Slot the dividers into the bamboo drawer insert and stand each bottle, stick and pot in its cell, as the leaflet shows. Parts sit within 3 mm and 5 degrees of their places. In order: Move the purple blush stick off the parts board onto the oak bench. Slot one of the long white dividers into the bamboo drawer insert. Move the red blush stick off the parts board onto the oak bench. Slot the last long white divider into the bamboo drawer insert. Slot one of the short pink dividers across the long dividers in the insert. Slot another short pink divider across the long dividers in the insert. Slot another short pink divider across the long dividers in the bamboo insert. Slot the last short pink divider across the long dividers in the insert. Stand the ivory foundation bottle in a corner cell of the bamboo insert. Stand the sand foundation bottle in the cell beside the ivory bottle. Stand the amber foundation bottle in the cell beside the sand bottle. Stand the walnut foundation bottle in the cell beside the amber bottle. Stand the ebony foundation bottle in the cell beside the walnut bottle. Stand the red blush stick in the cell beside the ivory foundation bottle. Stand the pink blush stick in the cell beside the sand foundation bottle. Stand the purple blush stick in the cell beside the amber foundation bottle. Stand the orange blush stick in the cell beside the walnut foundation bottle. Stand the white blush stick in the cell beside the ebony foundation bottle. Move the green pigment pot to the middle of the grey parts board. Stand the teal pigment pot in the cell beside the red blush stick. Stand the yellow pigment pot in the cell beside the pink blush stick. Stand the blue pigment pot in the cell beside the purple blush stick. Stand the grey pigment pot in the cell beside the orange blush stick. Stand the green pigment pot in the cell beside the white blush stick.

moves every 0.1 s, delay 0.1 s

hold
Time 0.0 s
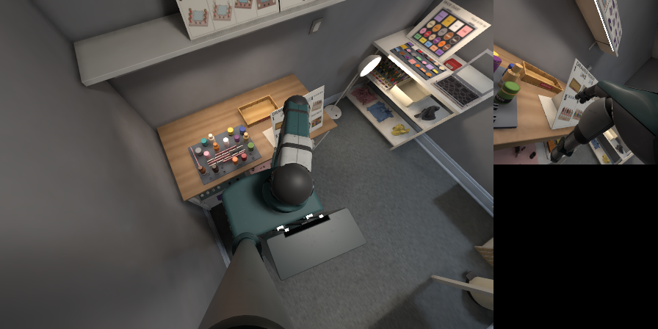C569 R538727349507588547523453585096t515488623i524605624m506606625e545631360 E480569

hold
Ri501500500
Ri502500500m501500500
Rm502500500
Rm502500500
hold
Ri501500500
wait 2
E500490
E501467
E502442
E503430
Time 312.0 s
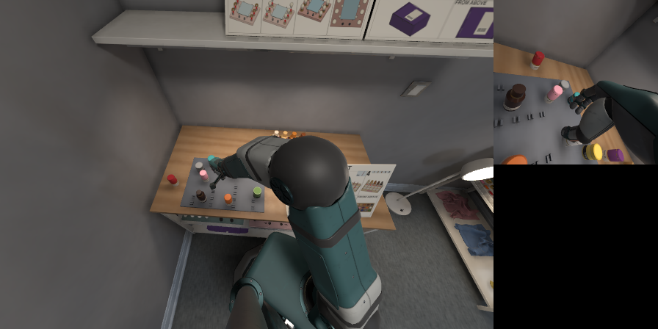C558 R462670341500600501438500579037t515520624i524573625m506573625e518549277 E535558

R453499470500490501500
R456503470500490501500
R461508473500491500500
R476513483
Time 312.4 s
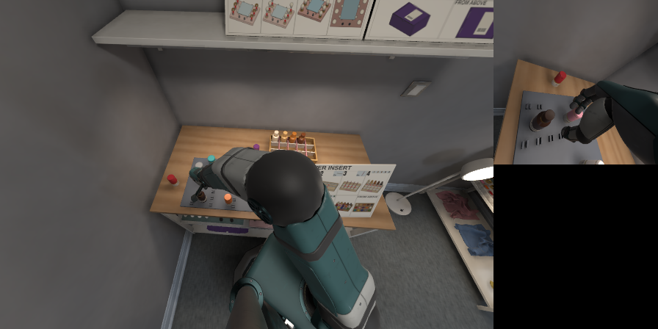C558 R444671329500600500427500569037t515520624i524573625m506573625e509550273 E535558

R491516493
R498512498500500501500
R499506499500500500500
hold
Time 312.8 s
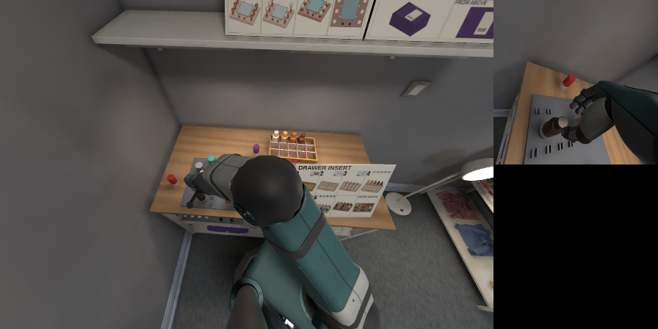C558 R439676326500600500425500566037t515520624i524573625m506573625e504554273 E535558

hold
R501500500
hold
R500501500
R500506500
R500512500
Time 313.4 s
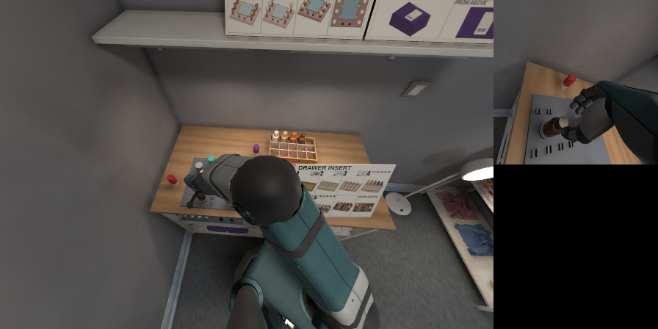C558 R439677326500600500425500566037t515520624i524573625m506573625e504555273 E535558

R501518500
R501519500
R500517500
R500512500
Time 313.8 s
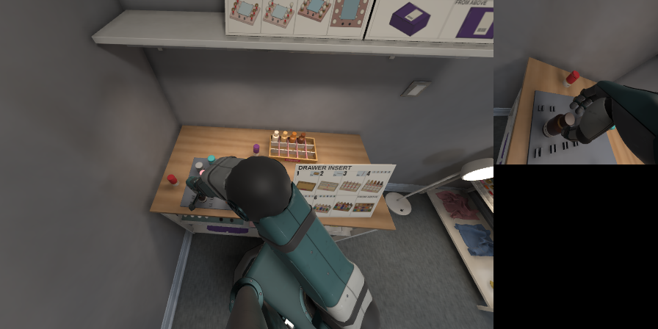C558 R440684326500600500425500566037t515520624i524573625m506573625e501559276 E535558

R500507500
hold
hold
hold
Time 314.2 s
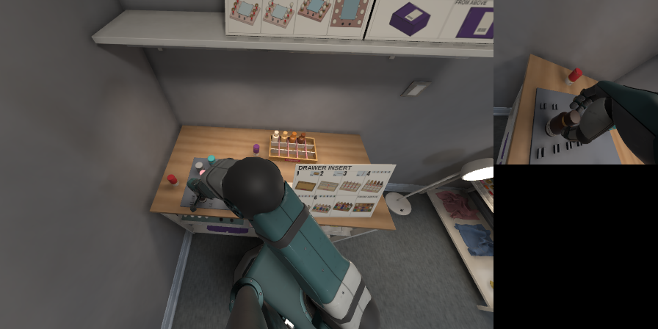C558 R439687326500600500425500566037t515520624i524573625m506573625e500561277 E535558

Rt500506500i500496500m500495500
hold
Rt500506500m500495500
Rt500505500i500496501m500495500
Rt500504500m500495500
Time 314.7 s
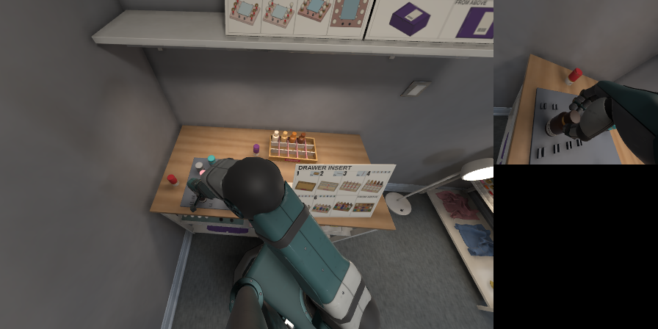C558 R439687326500600500425500566026t515527624i524569625m506567626e500561277 E535558

Rt500504500i500495500m500495500
Rt500499500i500493500m500499500
Ri500493500
Rt500502499i499499499m500498499
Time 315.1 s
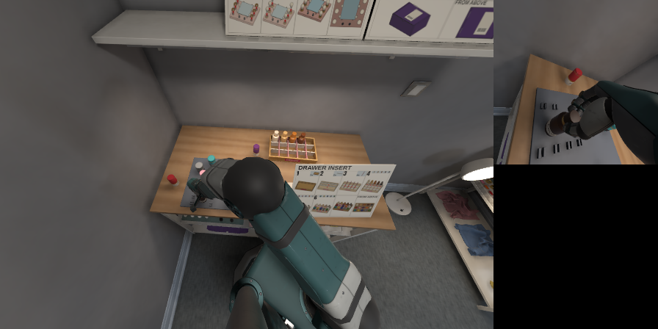C558 R439687326500600500425500566021t515527625i525563626m506564626e500561277 E535558

Rt501511497i499498498m500495498
Rt502516496i499496498m500493497
Rt501514497m500494498
R500493500
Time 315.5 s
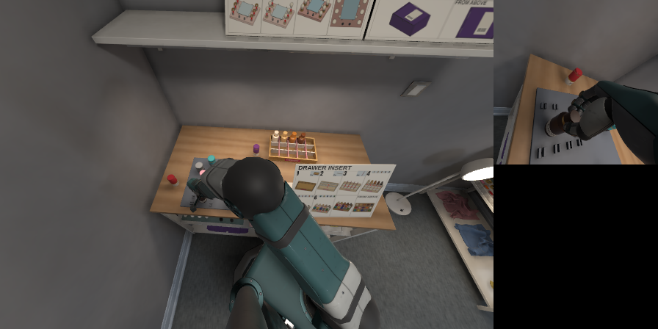C558 R439687326500600500425500566018t515529624i524563625m506563625e500561277 E535558

R500481500i499494498m500493498
R503467502
R508455504500502500500t501513496m500492497
R518455510500504500500t501515495i498493498
